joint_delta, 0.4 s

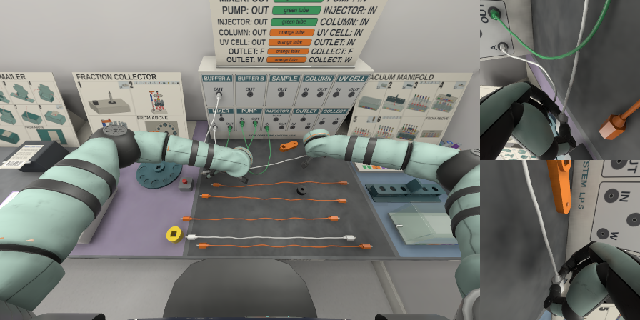R joints 69 59 -81 96 56 -94 70, 563 -343 889, 0 -71 -70, 98 13 -13, 4, tips 15 27 90, 15 49 91, 5 37 55. L joints 83 26 -94 92 104 -140 133, 465 133 878, -22 68 -70, -97 -18 13, 4, tips 15 -27 90, 15 -50 91, 6 -37 54. Torso joints 269. Base. Head 0 46. Camera 125 -1 1390, 62 0 -79, 0 -100 0

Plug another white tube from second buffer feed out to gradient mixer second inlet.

R487529500570507459543496t501507497i501493497m500500499 L558508460570556507533496t500493497i501507497m500500500 T501 B500500500
